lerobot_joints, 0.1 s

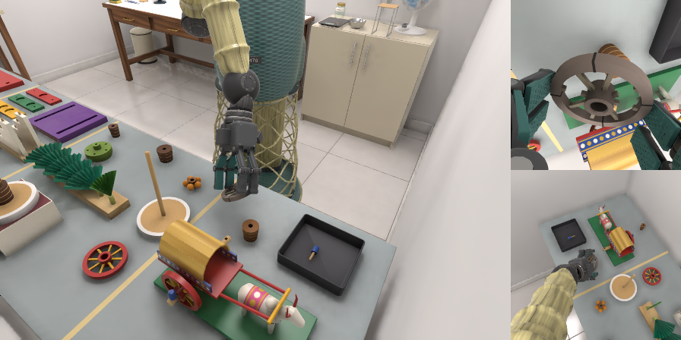R joints 140 -7 21 108 72 20 -9, 819 13 108, 63 0 -78, 60 62 50, 89. Torso joints 549. Camera 1322 95 581, -77 -6 -64, -8 100 2
{"j1.pos": 140.2, "j2.pos": -7.1, "j3.pos": 21.5, "j4.pos": 108.1, "j5.pos": 72.3, "j6.pos": 20.4, "j7.pos": -8.5, "grip.pos": 79, "t1.pos": 548.6}

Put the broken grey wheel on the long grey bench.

{"j1.pos": 142.7, "j2.pos": -13.8, "j3.pos": 16.0, "j4.pos": 108.4, "j5.pos": 80.5, "j6.pos": 11.4, "j7.pos": -31.4, "grip.pos": 71, "t1.pos": 547.5}
